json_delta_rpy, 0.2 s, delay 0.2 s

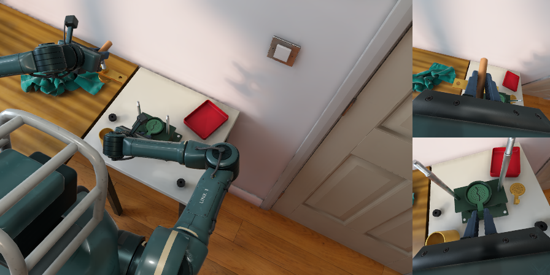R 468 13 112, 63 -10 -77, -14 -99 1, 13. L 552 162 362, 77 -11 -63, -14 -99 1, 17. Base. Camera -45 -272 1138, 49 8 -87, 30 -95 9

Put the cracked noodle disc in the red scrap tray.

{"right": {"position": {"x": 0.0, "y": -0.1, "z": 10.3}, "grip": 0.00}, "left": {"grip": 0.01}}
